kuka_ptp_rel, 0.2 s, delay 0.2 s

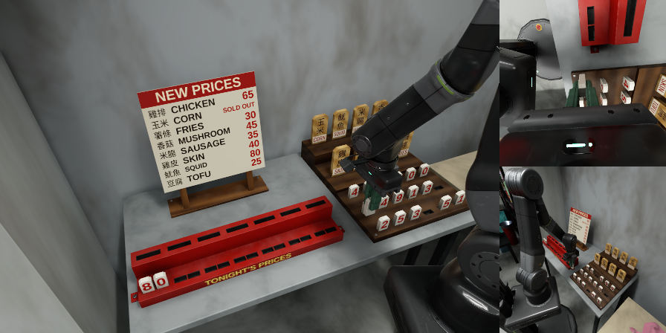R joints -42 22 123 -1 35 -68, 313 138 92, 0 -1 -100, 93 36 0, 11. Torso joints 490. Base. Camera -294 399 685, 79 5 -61, 3 -100 -5

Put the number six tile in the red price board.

PTP_REL {A1 -7.28, A2 2.13, A3 -3.20, A4 0.03, A5 1.05, A6 7.26}
GRIP(0.2)
